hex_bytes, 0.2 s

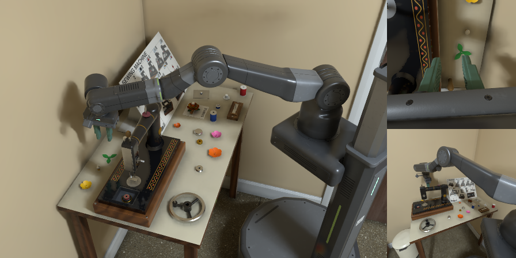R -319 1034 1113, -4 100 6, -98 -5 20, 30. Base. Camera 1231, 0 67 74, 100 0 0

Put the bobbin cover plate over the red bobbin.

5317697A98AE7EE703B9A800800800
